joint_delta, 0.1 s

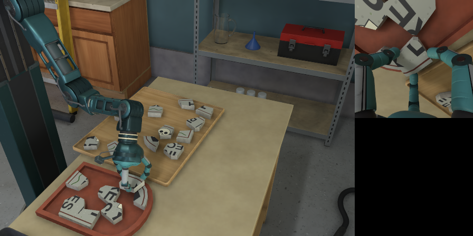R joints 12 30 74 -35 -83 -122, 556 -168 57, 0 -1 -100, -29 96 -1, 57, tips 0 -37 152, 31 18 152, -32 19 152. Torso joints 718. Base. Camera 1062 -829 899, -36 72 -59, 90 44 -2

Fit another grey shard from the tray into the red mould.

R500498485499514510485t500512497i490492497m511489496 B500500500
